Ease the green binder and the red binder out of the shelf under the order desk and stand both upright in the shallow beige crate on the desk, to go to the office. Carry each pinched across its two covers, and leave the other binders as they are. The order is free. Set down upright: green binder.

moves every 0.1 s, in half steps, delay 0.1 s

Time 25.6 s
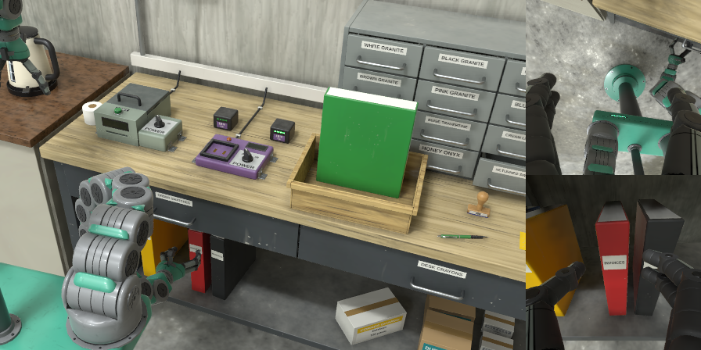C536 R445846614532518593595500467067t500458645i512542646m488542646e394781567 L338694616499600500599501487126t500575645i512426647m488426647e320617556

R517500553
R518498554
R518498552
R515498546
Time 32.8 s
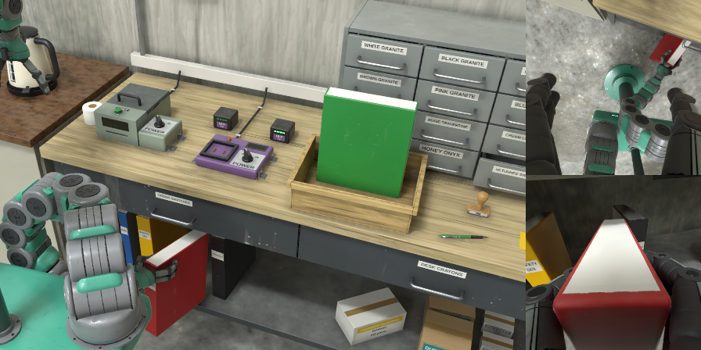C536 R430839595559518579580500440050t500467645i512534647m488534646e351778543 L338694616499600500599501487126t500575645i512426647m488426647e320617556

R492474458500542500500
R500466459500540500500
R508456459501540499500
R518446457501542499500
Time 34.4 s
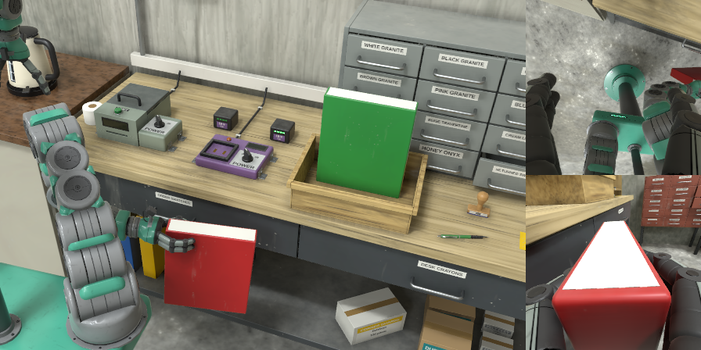C536 R460779564599511493493500400050t500467645i512534647m488534646e368714576 L338694616500600500599500487126t500575645i512426647m488426647e320617556

R559404497500516492500
R559402497500514492500
R559404497500512494500
R562404497500512494500
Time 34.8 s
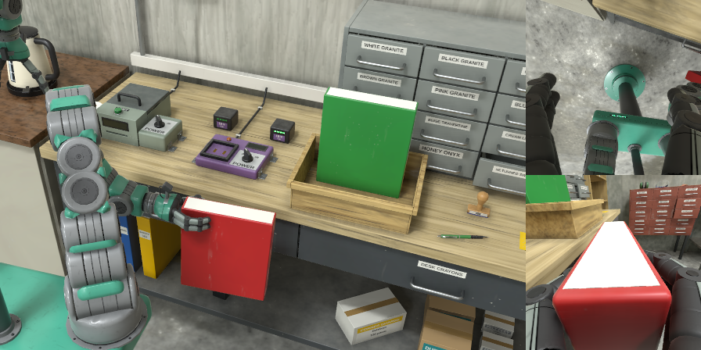C536 R471761563598508483483500401050t500467645i512534647m488534646e387694576 L338694616500600500599501487126t500575645i512426647m488426647e320617556

R562404497500512494500e567422474
R558406496500510494500
R538434497
R517474499498502496500
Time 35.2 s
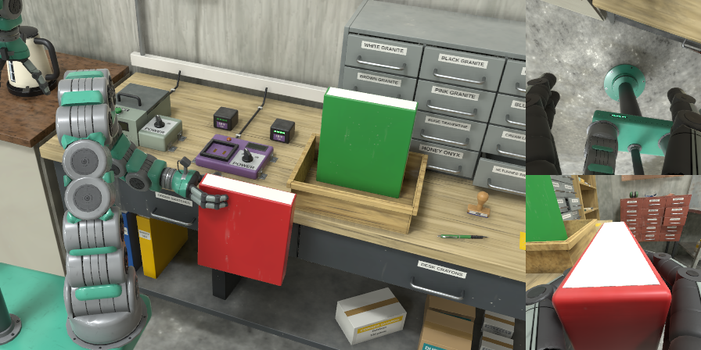C536 R485739561596507474474500404050t500467645i512534647m488534646e403675570 L338694616499600500599501487126t500575645i512426647m488426647e320617556

hold
R499500501
hold
R506486500
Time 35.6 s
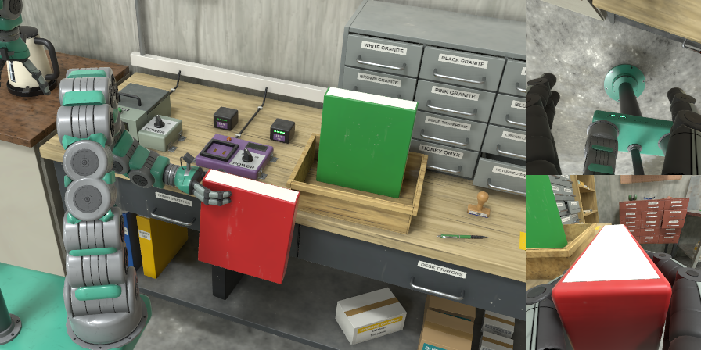C536 R486737562596506473473500404050t500467645i512534647m488534646e405673569 L338694616499600500599501487126t500575645i512426647m488426647e320617556

R517468499
R527452500499504499500
R533440500
R540428498500504497500
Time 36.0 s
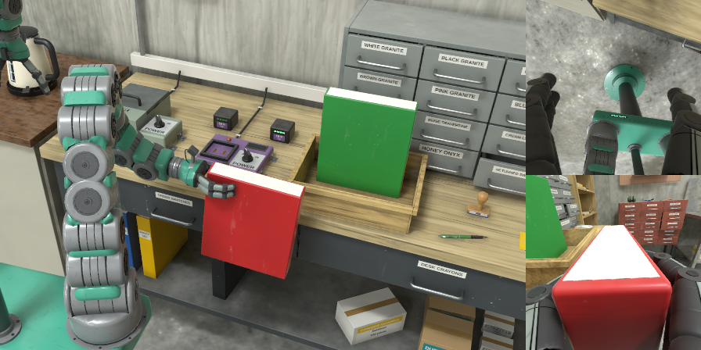C536 R490730562596506472472499404050t500467645i512534647m488534646e408667566 L338694616499600500599501487126t500575645i512426647m488426647e320617556

R545416495500504497500
R549408496500504497500e530444455
R551402498500504497500
R555398499500504497500
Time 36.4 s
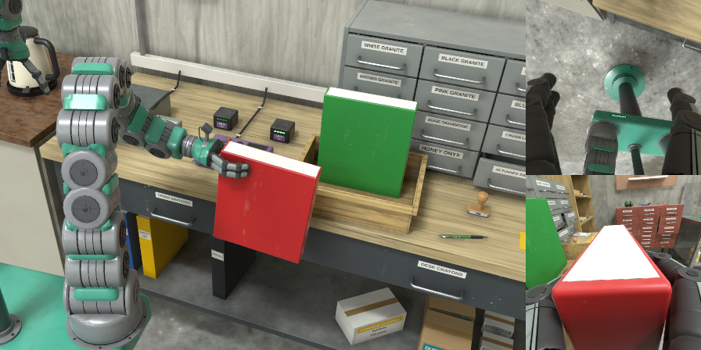C536 R500712561595507469469500405050t500467645i512534647m488534646e416655557 L338694616499600500599501487126t500575645i512426647m488426647e320617556

R557398500498504496500
R558400502
R558404504500502497500
R561406507499502499500e525468479
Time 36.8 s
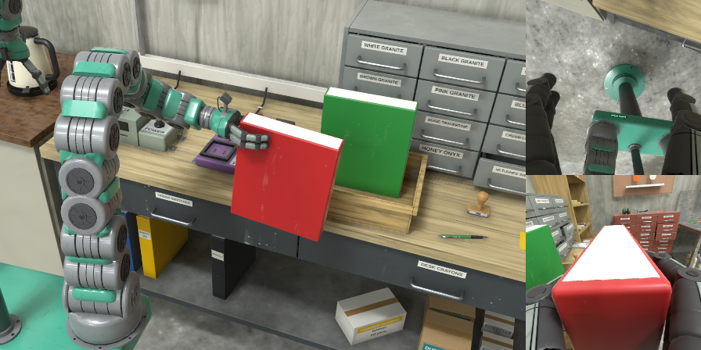C536 R512691561594506466466500406050t500467645i512534647m488534646e424643546 L338694616499600500599501487126t500575645i512426647m488426647e320617556

R564408513
R569412519498500496500
R572418528
R578430539
